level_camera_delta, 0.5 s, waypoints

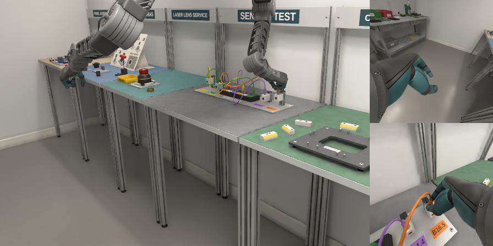R 412 441 1645, 14 81 57, 97 -1 -22, 0, tips 16 37 123, 17 56 125, 7 45 63, -10 43 57. L -468 333 1477, 12 79 60, 99 -4 -15, 15, tips 15 -26 124, 15 -68 125, 7 -44 75, -10 -40 66. Base. Camera 539, -2 34 94, 100 6 0

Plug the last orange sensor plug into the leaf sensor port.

R496510500500500500500t503530485i506469483m500500501r500500499 L499500499500500500501t500500500i500500500m500500500r500500500 B500500500
